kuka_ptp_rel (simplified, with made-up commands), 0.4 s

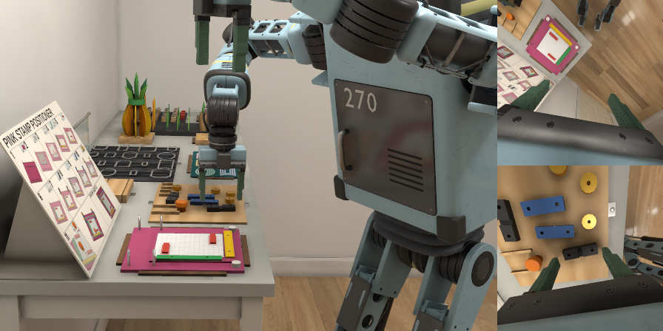R joints 74 93 -103 138 58 -63 -13, 212 -389 866, 0 0 -100, -91 41 0, 80. L joints 112 0 -67 76 95 -114 79, 430 -43 1228, 0 0 -100, 0 100 0, 110. Torso joints 499. Base. Camera 979 879 1325, -54 -81 -25, -84 55 4

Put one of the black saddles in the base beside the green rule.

R: PTP_REL {A1 -0.19, A2 -0.21, A3 -0.13, A4 -0.30, A5 -0.23, A6 0.26, A7 0.07}
